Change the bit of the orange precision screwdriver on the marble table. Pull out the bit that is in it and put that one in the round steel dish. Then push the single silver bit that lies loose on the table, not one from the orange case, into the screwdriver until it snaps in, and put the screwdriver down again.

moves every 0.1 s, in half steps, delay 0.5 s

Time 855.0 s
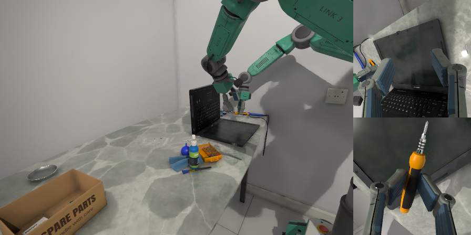C517 R600578507486598483496516599016e668473487 L564545437551582525440555442045e552453352

R493476390484470516500 L532526518512502480500
R495478400486474516500 L536520516
R497480414488478514500 L538516516502500496500
R499484436490484510500 L532508512
R500488460492488506500 L520504508
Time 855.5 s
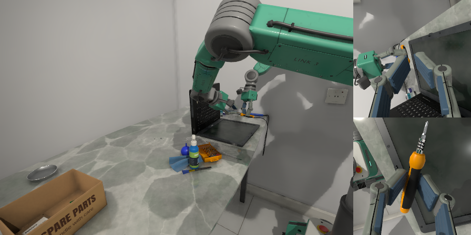C517 R598572479480592467469526591016e673467488 L567554442579549536466585460010e534482349

R502494480 L508502502
L504500500
hold
hold
hold
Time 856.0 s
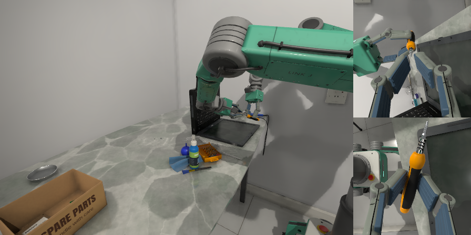C517 R596568457478586454449530581016e674467489 L575559446582542538472588463010e533491353

hold
R502498502 L502494498
R502498504 L504494498
R502498502
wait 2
L508498502
L516502506
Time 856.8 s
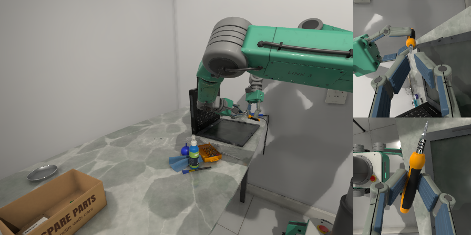C517 R596568456478585452447531579016e674468489 L576559446582542538472588463010e533491353

L524508510
L530510512
L530508512
L526506510
L518504506
L512502502
